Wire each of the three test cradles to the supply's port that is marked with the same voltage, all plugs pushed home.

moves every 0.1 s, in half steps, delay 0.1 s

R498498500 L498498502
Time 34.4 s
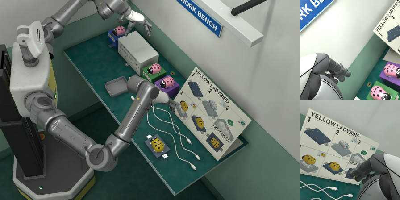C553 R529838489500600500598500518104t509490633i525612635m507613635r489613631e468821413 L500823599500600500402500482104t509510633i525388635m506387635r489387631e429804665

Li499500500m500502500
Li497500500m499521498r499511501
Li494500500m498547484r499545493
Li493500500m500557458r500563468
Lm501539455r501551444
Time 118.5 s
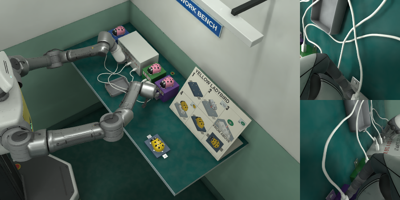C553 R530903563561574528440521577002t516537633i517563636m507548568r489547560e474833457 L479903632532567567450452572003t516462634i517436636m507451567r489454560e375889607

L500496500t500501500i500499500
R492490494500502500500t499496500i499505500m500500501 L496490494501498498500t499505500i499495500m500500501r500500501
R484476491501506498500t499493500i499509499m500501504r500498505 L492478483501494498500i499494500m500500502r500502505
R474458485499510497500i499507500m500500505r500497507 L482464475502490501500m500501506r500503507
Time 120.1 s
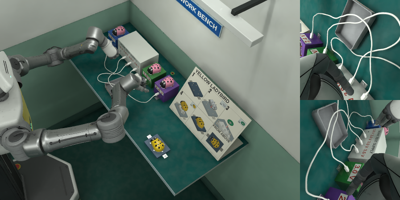C553 R514878551566574512460521589011t515531634i517570636m507547580r489544571e476808441 L465881621520567572438452562011t515468634i517430636m507453580r489457571e376886609

hold
hold
L499498497
hold
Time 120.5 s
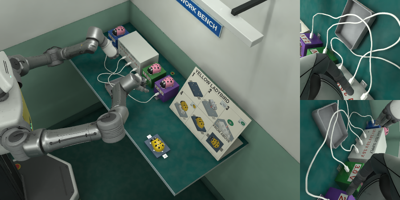C553 R513878551566574512460521589011t515531634i517570636m507547580r489544571e476808441 L465881621520567572439451562011t515468634i517430636m507453580r489457571e376886609

hold
L499498497
hold
hold
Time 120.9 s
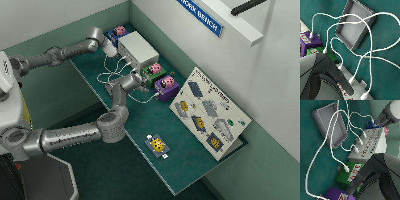C553 R513878551566574512460521589011t515531634i517570636m507547580r489544571e476808441 L465881621519567572439451562011t515468634i517430636m507453580r489457571e376886609

done
